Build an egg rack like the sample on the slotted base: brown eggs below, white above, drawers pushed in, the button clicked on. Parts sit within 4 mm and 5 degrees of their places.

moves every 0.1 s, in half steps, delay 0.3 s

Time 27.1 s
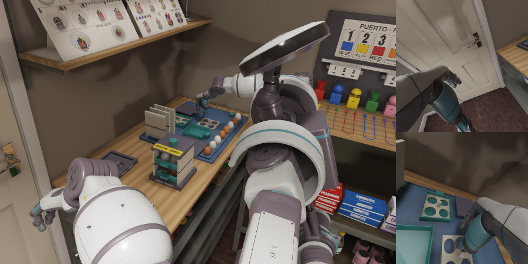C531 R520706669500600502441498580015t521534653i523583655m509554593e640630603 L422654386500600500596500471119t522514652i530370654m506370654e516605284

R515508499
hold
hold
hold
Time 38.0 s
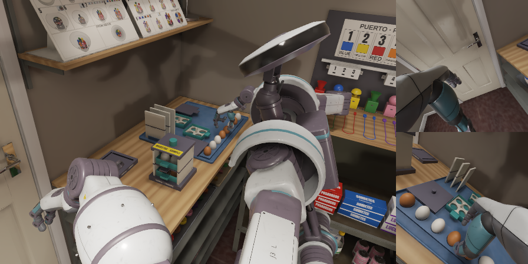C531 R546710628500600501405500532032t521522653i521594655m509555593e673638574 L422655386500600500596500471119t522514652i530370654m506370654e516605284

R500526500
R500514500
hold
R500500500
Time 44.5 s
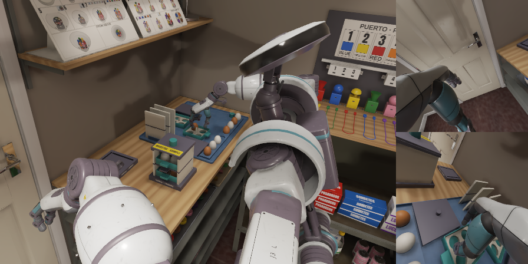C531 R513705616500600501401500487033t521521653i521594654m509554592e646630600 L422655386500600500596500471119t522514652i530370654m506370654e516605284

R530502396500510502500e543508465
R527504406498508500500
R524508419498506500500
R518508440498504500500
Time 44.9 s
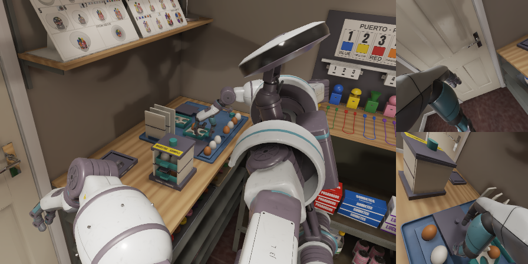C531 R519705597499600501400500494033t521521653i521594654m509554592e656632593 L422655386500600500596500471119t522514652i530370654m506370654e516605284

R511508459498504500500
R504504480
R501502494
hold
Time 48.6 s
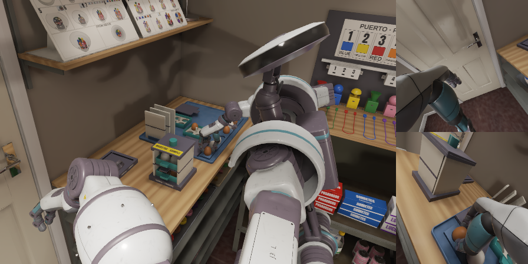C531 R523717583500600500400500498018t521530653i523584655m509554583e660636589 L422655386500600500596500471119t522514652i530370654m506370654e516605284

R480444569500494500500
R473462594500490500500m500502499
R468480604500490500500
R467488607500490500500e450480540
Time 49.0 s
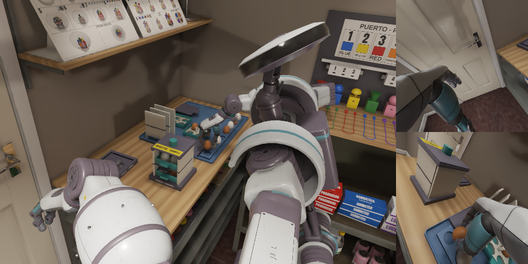C531 R521706591499600500400499495019t521530653i523584655m509554580e659633590 L422655385500600500596500471119t522514652i530370654m506370654e516605284

R469490608500490498500
R474492599500490498500
R477496585502492500500
R482496563502494500500
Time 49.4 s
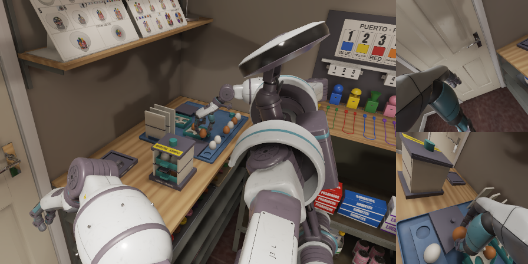C531 R515702613500600500401500487019t521530653i523584655m509556579e650630598 L422654386500600500596500471119t522514652i530370654m506370654e516605284

R488498542
R495500521
hold
hold
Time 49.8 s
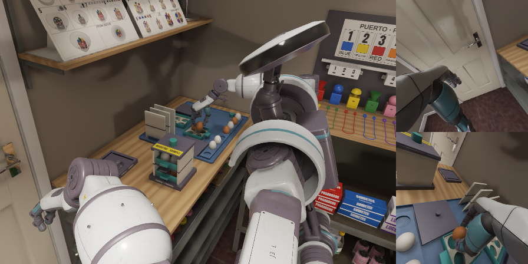C531 R511702627500600500402500483019t521530653i523584655m509556579e642628603 L422655386500600500596500471119t522514652i530370654m506370654e516605284

hold
R500516498502498500500
R501534496
R500546498e495492505
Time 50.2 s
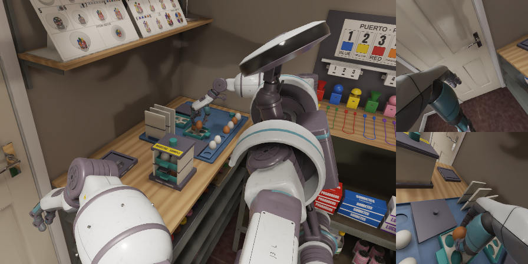C531 R511702627500600500401500483019t521530653i523584655m509556579e642628603 L422655386500600500596500471119t522514652i530370654m506370654e516605284

R500548500500500502500e488492508
R500542500
R500532500
R502524498
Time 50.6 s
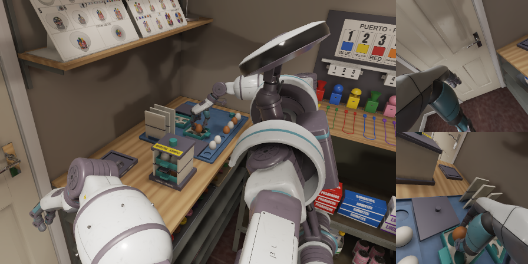C531 R511710627500600501402500482019t521530653i523584655m509556579e640627604 L422655386500600500596500471119t522514652i530370654m506370654e516605284

R502518498
R500510500
Rt501508498i501492498
Rt500503500i500497500
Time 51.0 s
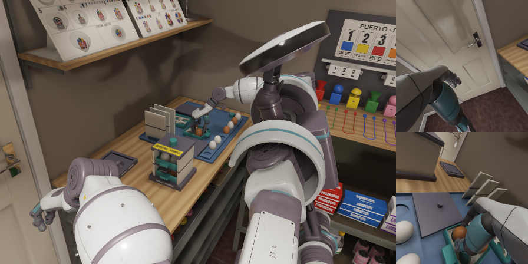C531 R511716627499600500402499482019t521530653i523584655m509556579e639627605 L422655386500600500596500471119t522514652i530370654m506370654e516605284

Rt500499500i500501500
hold
Rt500499500i500501500
Rt500499500i500501500
Rt500498500i500502500
hold
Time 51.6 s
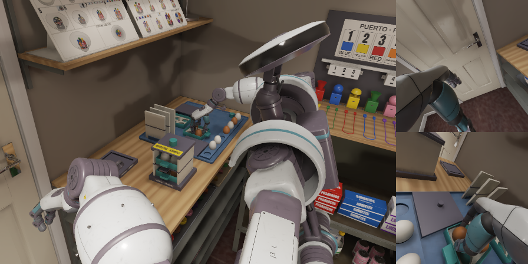C531 R511716627499600501402499482023t521528653i522586655m509556579e639627605 L422655386500600500596500471119t522514652i530370654m506370654e516605284

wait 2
R500496500t501498500
R500474500i500502500
R502450500500502500500t501497500
R516444504498512500500t500496500i499505500m500499505
R529454509498526500500t499496500i499506500m500498509e545506473
R538474513500536500500m500498509
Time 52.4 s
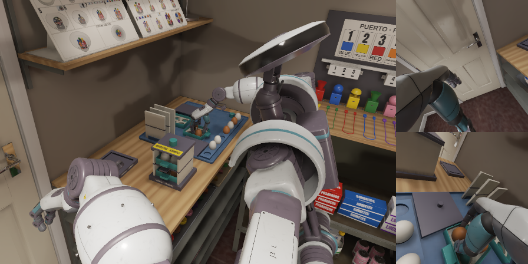C531 R510713627499600501402499482026t522526653i522588655m509556579e641628604 L422655386500600500596500471119t522514652i530370654m506370654e516605284

R540490515500538500500i500502500m499500507
R540498515500538500500m499501505
R542500516500538500500
R542500516500538500500m500500502
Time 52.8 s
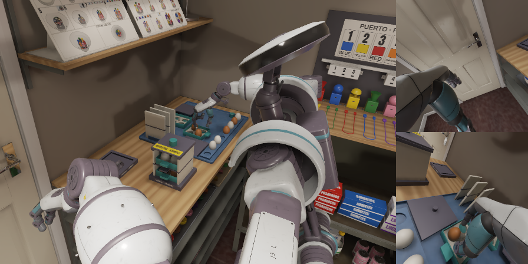C531 R518705630499600500400499505032t521522653i521594655m509554589e650630598 L422655386500600500596500471119t522514652i530370654m506370654e516605284

R542502516500540500500
R542502516500540498500m500500501e533510471
R542502514500538498500e531512470
R542502516502538500500e530518468
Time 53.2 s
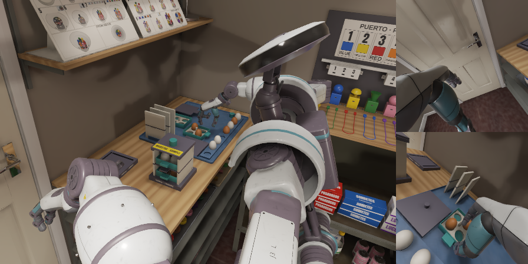C531 R525705633499600500404499529032t521522653i522594655m508554592e659633591 L422655386500600500596500471119t522514652i530370654m506370654e516605284

R540502515502538500500
R542504516500538498500
R542504516500538498500
R540502515500540500500
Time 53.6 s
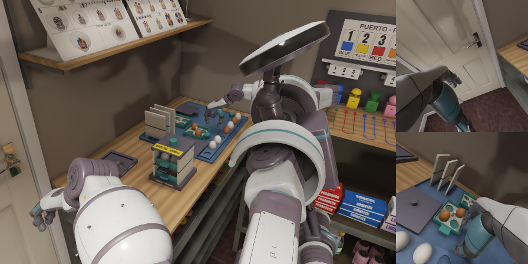C531 R534705636499600500417499555032t521522653i522594655m508554593e665637584 L422655386500600500596500471119t522514652i530370654m506370654e516605284

R542504516502540500500
R540502515502538498500e513522478
R540502515500538498500e510516484
R538502515500536498500e505516487
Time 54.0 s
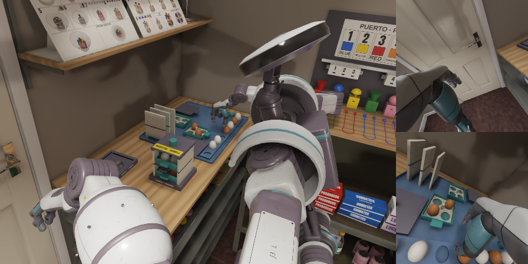C531 R544706640499600500438499579032t521522653i522594655m508554593e669643578 L422655386500600500596500471119t522514652i530370654m506370654e516605284

R532502511500530498500e503516488
R523502509500522498500e501510494
R515502505500516500500
R510502502
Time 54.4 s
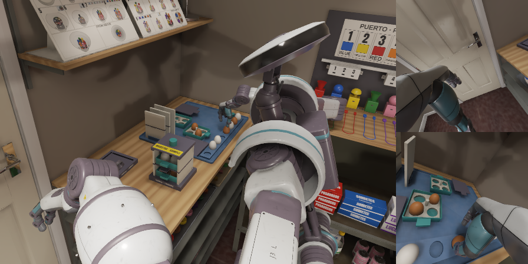C531 R551706642499600501458499591032t521522653i522594655m508554593e670647574 L422654386500600500596500471119t522514652i530370654m506370654e516605284

R502500500
R500500500500500498500
hold
hold
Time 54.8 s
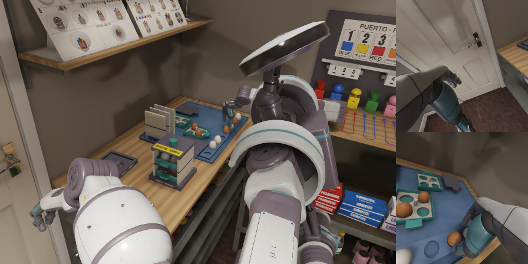C531 R554706643499600501467499594032t521522653i522594655m508554593e671648573 L422655386500600500596500471119t522514652i530370654m506370654e516605284

R500516500
R500530500
R502538500
R502536500500500498500
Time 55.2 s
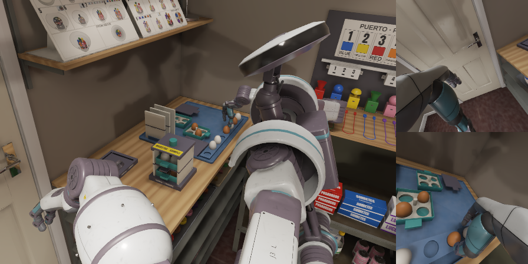C531 R554707643500600501467499594032t521522653i522594655m508554593e670648574 L422655386500600500596500471119t522514652i530370654m506370654e516605284

R502534498e497500503
R500524500500500500500
R500514500
hold
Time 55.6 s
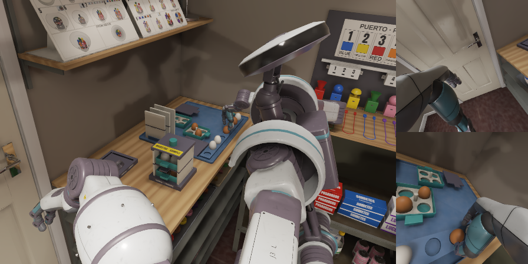C531 R554714643501600501467500594032t521522653i522594655m508554593e670650574 L422655386500600500596500471119t522514652i530370654m506370654e516605284

hold
Rt500502500i500497500
Rt500505500i500494500
hold
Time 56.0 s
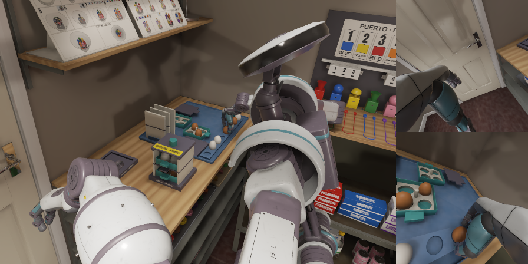C531 R554717644500600501467500594032t521522653i522594655m508554593e670650574 L422655386500600500596500471119t522514652i530370654m506370654e516605284

Rt500504500i500494500
Rt500504500i501494500
Rt500504500i501494500
Rt500504500i501494500
Rt500501500i500497500
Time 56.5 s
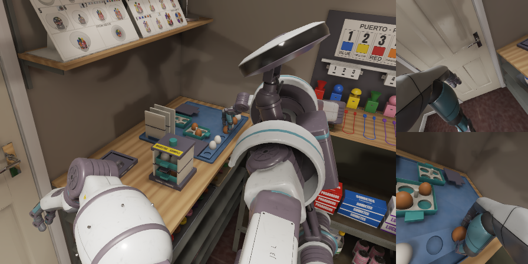C531 R554717644500600501467500594023t521527653i522587655m508554593e670650574 L422655386500600500596500471119t522514652i530370654m506370654e516605284

Rt500505499i500494498m500500499
Rt501509498i501490497m500499496
Rt501511497i502490497
Rt501512498i502490498m500500496
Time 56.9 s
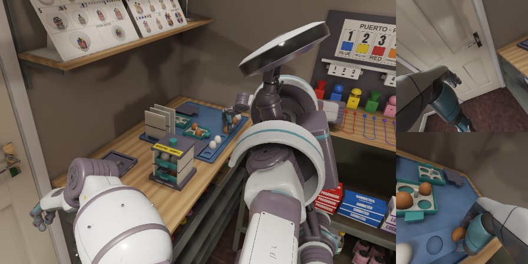C531 R554717644500600501467500594020t521528653i523584655m508554592e670650574 L422655386500600500596500471119t522514652i530370654m506370654e516605284

Ri501490498m500500496
Rt501511498m500500496
Rm500500496
R498496500
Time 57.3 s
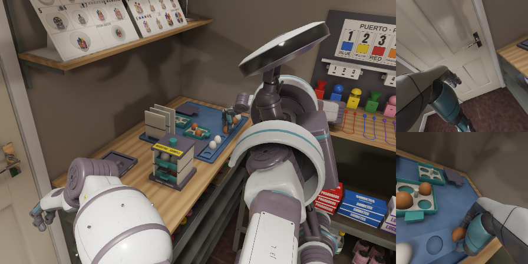C531 R554717643500600501467500594019t522530653i523584655m508554586e670650574 L422655386500600500596500471119t522514652i530370654m506370654e516605284

R492476498i502489498m500500496
R478454497
R444450493m500501497e468486542
R414458491e444480567
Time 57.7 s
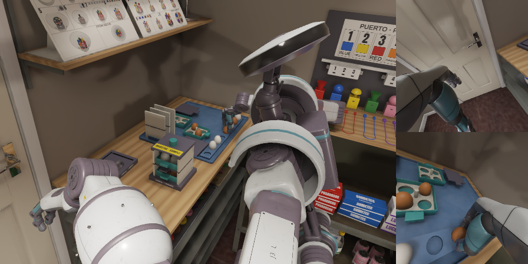C531 R554715643500600500467500595019t522530653i523584655m508554583e669650574 L422655386500600500596500471119t522514652i530370654m506370654e516605284

R394468488e427478580
R392476488m500501498e418476580
R400478490e420470574
R414480491e428464564
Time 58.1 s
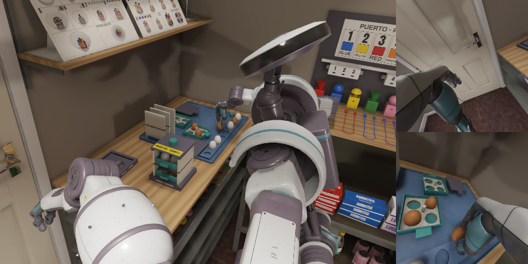C531 R538706641500600501467500594019t522530653i523584655m508555580e659646586 L422655386500600500596500471119t522514652i530370654m506370654e516605284

R436486492e447470545
R458490495e465478529
R480496498e482488514
R494498499
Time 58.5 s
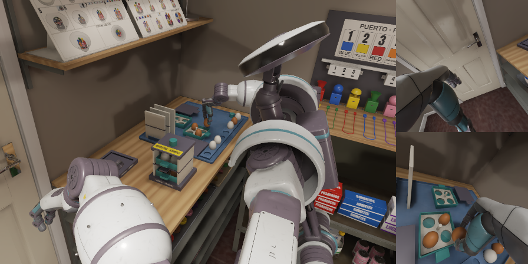C531 R520702639501600501467500594019t522530653i523584655m508556578e644640599 L422655386500600500596500471119t522514652i530370654m506370654e516605284

R500500498500500502500
hold
R500504500
R500522502
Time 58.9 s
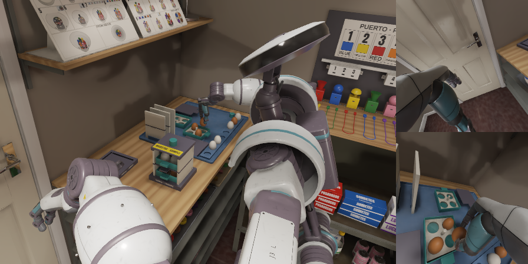C531 R518702639500600501467500595019t522530653i523584655m508556578e642638601 L422655386500600500596500471119t522514652i530370654m506370654e516605284

R500544500
R502554500
R502550500e495498503
R500540500e497496503
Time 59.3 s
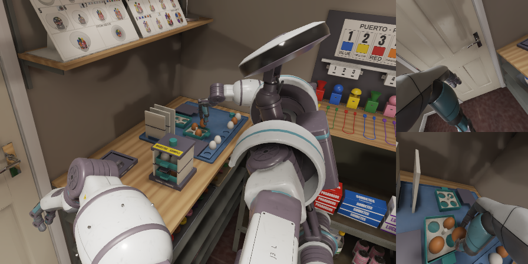C531 R518708639500600500467500595019t522530653i523584655m508556578e642638601 L422655386500600500596500471119t522514652i530370654m506370654e516605284

R500526500e497496503
R500514500e500496502
Rt501507499i501491498e500500500
Rt500502500i500497500
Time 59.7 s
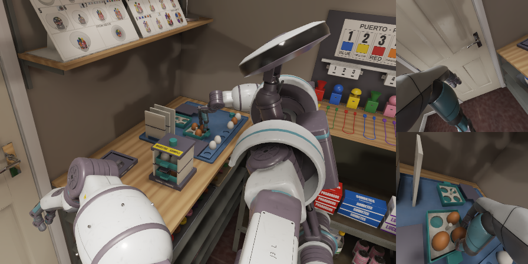C531 R518715639500600500467500595019t522530653i523584655m508556578e640638602 L422655386500600500596500471119t522514652i530370654m506370654e516605284

Rt500499500i500501500
hold
Ri500501500
Rt500499500i500501500
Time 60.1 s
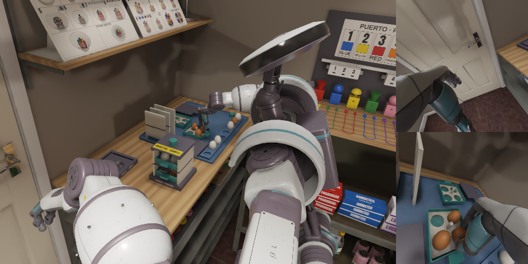C531 R518715639500600500467500595021t522529653i523584655m508556578e640638602 L422655386500600500596500471119t522514652i530370654m506370654e516605284

Rt500497500i500503500
hold
Rt500499500m500499502
Ri500501500m500499504
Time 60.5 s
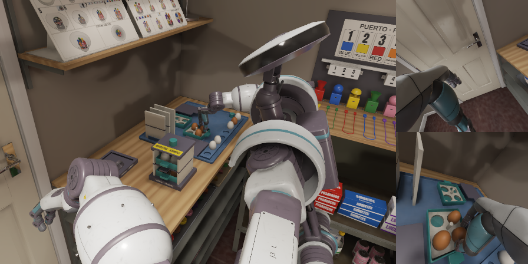C531 R518715639500600500467500595023t522527653i523586655m508556578e640638602 L422655386500600500596500471119t522514652i530370654m506370654e516605284

R500498500
R500484500
R500468500m500500503
R500458500t500501500i499500500m500500506
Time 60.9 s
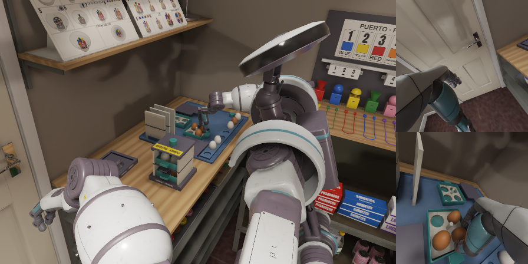C531 R518715639500600500467500595025t522526653i523588655m508555582e640638602 L422655386500600500596500471119t522514652i530370654m506370654e516605284

R500456500i499500499m500500507
R500464500m500500507
R498474500m500500503e502496500
Rm500500503e502494500
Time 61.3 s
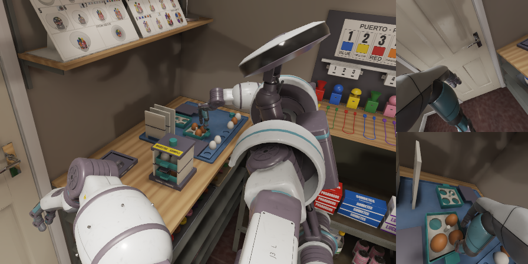C531 R518708639500600501467499595024t522527653i522589655m508554587e642639601 L422655386500600500596500471119t522514652i530370654m506370654e516605284

R500496500m500500502
hold
hold
hold
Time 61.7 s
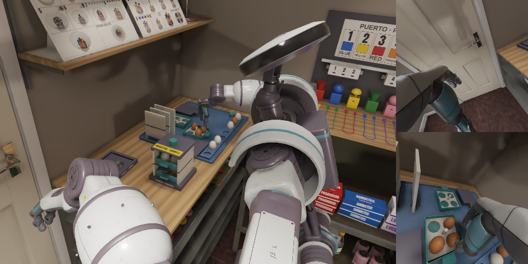C531 R518704639500600500467500594024t522527653i522589654m509554592e642638601 L422655386500600500596500471119t522514652i530370654m506370654e516605284

Re499482506
Re498468510
Re498466510
Re498464510
Re498464510
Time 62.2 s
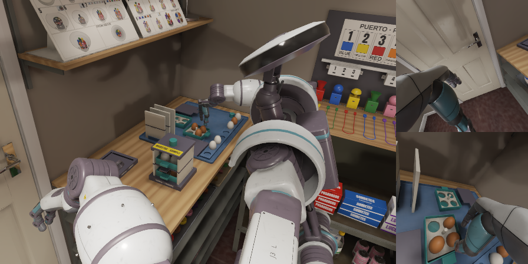C531 R518704639500600500467500594024t522527653i522589654m509554592e642635602 L422655386500600500596500471119t522514652i530370654m506370654e516605284

Re496466509
Re496472507
Re496472507
Re494474507
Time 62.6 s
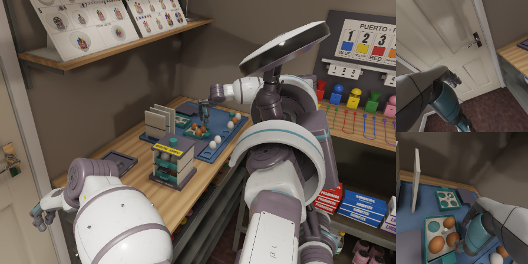C531 R518704639500600500467499594024t522527653i522589654m509554592e641628604 L422655386500600500596500471119t522514652i530370654m506370654e516605284

hold
hold
hold
hold
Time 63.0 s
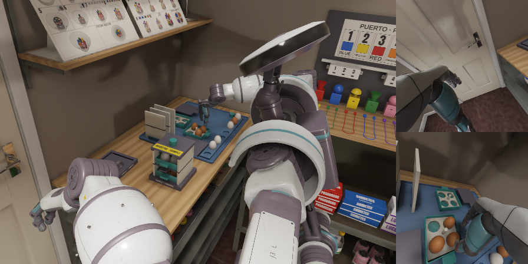C531 R518704639500600500467500594024t522527653i522589654m509554592e640623605 L422654386500600500596500471119t522514652i530370654m506370654e516605284

R521500515t500498500i500502500e524518485
R544500531t499495500i499505500e546534469
R568500544e563536457
R580500553e566524453
R590502557t500498500e564518451
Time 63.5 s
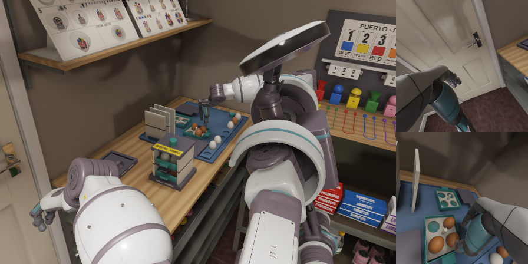C531 R520704641500600501467500594025t522526653i522590654m509554592e644627602 L421655386500600500596500471119t522514652i530370654m506370654e516605284

R591502560e560514452
R589500559e556512453
R589500559e549506458
R587500559e542508460
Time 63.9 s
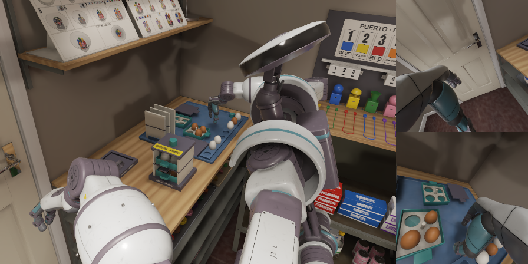C531 R539704654500600500467500594032t521522653i521594654m509554592e657631592 L422654386500600500596500471119t522514652i530370654m506370654e516605284

R585502558e536532457
R578506553e529536461
R568506546
R550508534
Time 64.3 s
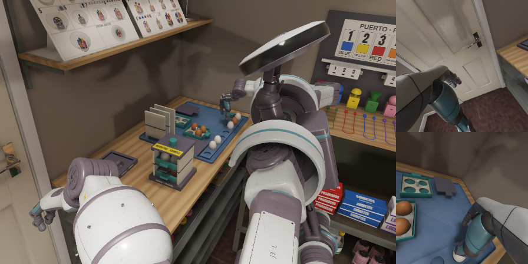C531 R555704664500600500467500594032t521522653i521594654m509554592e666634583 L422654386500600500596500471119t522514652i530370654m506370654e516605284

R532508522
R514504509
R505502503
hold
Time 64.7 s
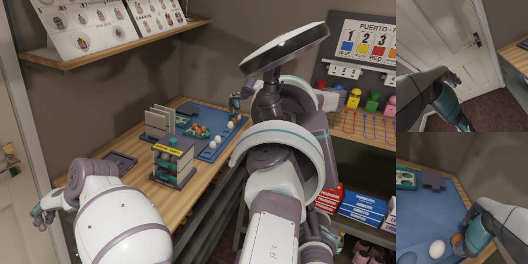C531 R568706673500600500467500594032t521522653i521594654m509554592e669637579 L422654386500600500596500471119t522514652i530370654m506370654e516605284

hold
R500516498
R502532498500500498500
R502540500
R500538500
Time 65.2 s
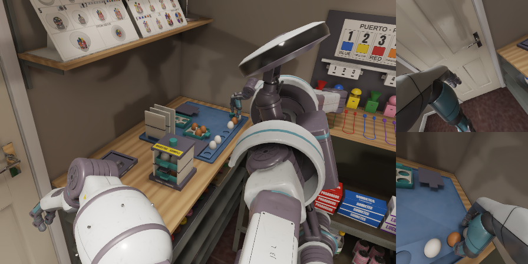C531 R569706674500600500467500594032t521522653i521594654m509554592e670637579 L422655386500600500596500471119t522514652i530370654m506370654e516605284

R500532500
R500526500e498502502
R500514500e500496502
hold
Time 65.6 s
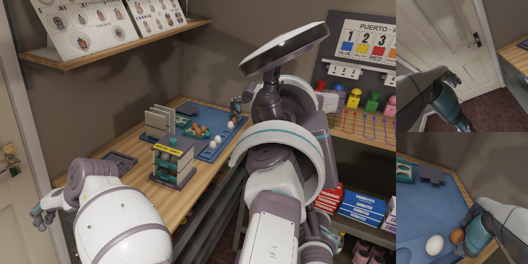C531 R570715674501600500467500594032t521522653i521594654m509554592e669639579 L422655386500600500596500471119t522514652i530370654m506370654e516605284

hold
hold
Rt500503500i500499500
Rt500506500i500496500
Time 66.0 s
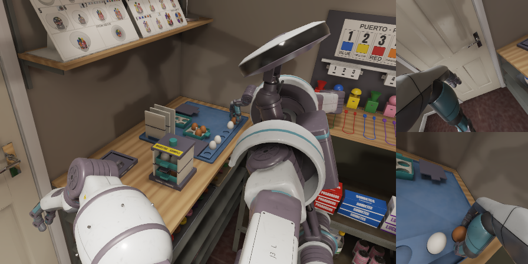C531 R570717674501600501467500594032t521522653i521594654m509554592e668639580 L422655386500600500596500471119t522514652i530370654m506370654e516605284

hold
Rt500505500i500496500
Rt500504500i500496500
Rt500504500i500496500
Rt500504500i501496500
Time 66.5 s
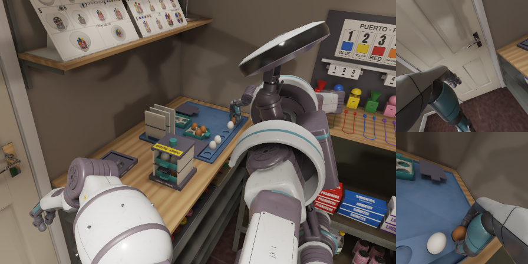C531 R570717674501600501467500594024t521527653i522590654m509554592e668639580 L422655386500600500596500471119t522514652i530370654m506370654e516605284

Rt500504500i501496500
Rt500501500i500498500
Rt500505499i500495499m500500498
Rt501509498i501491498m500499496
Rt501510498i501490498
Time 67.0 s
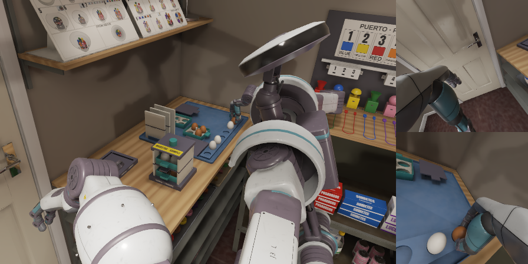C531 R570717674501600501467500594019t521531654i523587655m509554592e668639580 L422655386500600500596500471119t522514652i530370654m506370654e516605284

Rt501511498i502489498m500500496
Rm500500496
Rm500500496
Ri501490498m500500496
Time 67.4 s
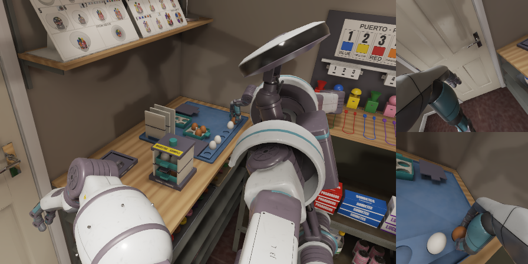C531 R570717674501600501467500594018t522532653i522586655m509553589e668639580 L422655386500600500596500471119t522514652i530370654m506370654e516605284

hold
R500496500m500500496
R498472500
R491448496
